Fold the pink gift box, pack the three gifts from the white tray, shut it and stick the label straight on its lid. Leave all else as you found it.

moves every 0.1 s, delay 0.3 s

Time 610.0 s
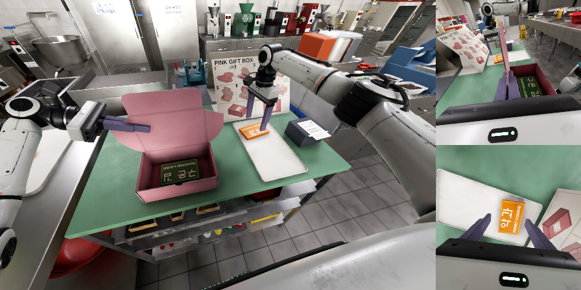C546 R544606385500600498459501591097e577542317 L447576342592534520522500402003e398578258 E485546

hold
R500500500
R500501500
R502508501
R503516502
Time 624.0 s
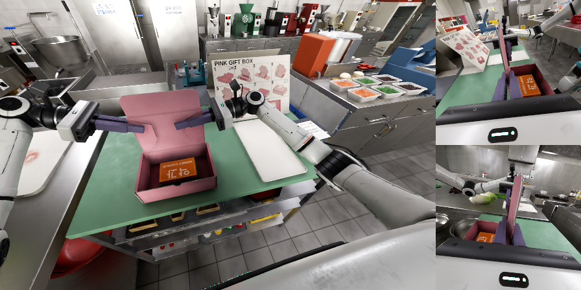C546 R466576345404516478477500597011e579581304 L443575340592534521522500402008e396577257 E485546

hold
hold
hold
hold
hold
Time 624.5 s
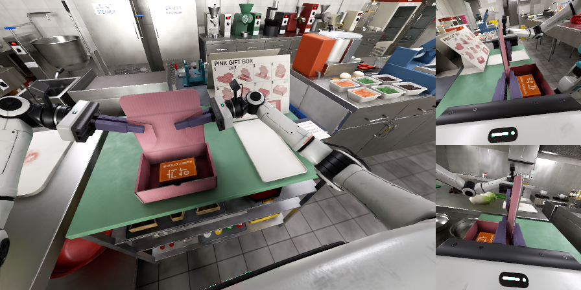C546 R466576345404516478477500597011e579581304 L443575340592534521522500402008e396577257 E485546

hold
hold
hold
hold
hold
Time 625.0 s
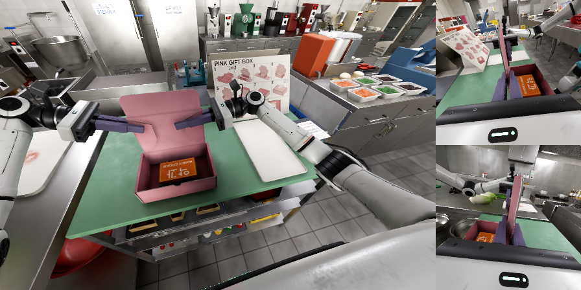C546 R466576345404516478477500597011e579581304 L443575340592534521522500402008e396577257 E485546

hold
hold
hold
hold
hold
